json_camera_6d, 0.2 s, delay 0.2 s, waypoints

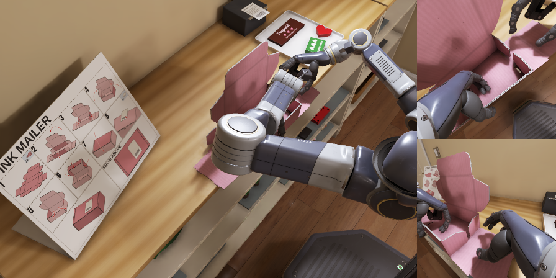R 258 -165 1372, -45 87 21, -88 -48 8, 55, tips 15 12 124, 23 81 125, 6 82 125, -10 40 66, -21 39 60. L 187 -20 1281, 30 73 61, 62 33 -71, 37, tips 14 -17 124, 23 -70 124, 6 -69 124, -10 -41 64, -21 -39 59. Base. Camera 1816, 1 -62 -79
{"right": {"position": [0.258, -0.165, 1.372], "rotation": [-0.165, 0.149, -0.975, -0.876, -0.476, 0.076], "gripper": 0.055, "thumb": [0.015, 0.012, 0.124], "index": [0.023, 0.081, 0.125], "middle": [0.006, 0.082, 0.125], "ring": [-0.010, 0.040, 0.066], "little": [-0.021, 0.039, 0.060]}, "left": {"position": [0.187, -0.020, 1.281], "rotation": [0.721, -0.594, 0.357, 0.624, 0.333, -0.707], "gripper": 0.037, "thumb": [0.014, -0.017, 0.124], "index": [0.023, -0.070, 0.124], "middle": [0.006, -0.069, 0.124], "ring": [-0.010, -0.041, 0.064], "little": [-0.021, -0.039, 0.059]}, "base": [0.000, 0.000, 0.000]}

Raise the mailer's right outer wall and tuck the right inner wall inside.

{"right": {"position": [0.295, -0.155, 1.363], "rotation": [-0.245, 0.330, -0.911, -0.777, -0.629, -0.019], "gripper": 0.055, "thumb": [0.015, 0.013, 0.124], "index": [0.023, 0.081, 0.125], "middle": [0.006, 0.081, 0.125], "ring": [-0.010, 0.041, 0.065], "little": [-0.021, 0.039, 0.060]}, "left": {"position": [0.190, -0.011, 1.285], "rotation": [0.721, -0.589, 0.364, 0.620, 0.315, -0.719], "gripper": 0.039, "thumb": [0.014, -0.019, 0.124], "index": [0.023, -0.073, 0.125], "middle": [0.006, -0.072, 0.125], "ring": [-0.010, -0.041, 0.064], "little": [-0.021, -0.039, 0.058]}, "base": [0.000, 0.000, 0.000]}
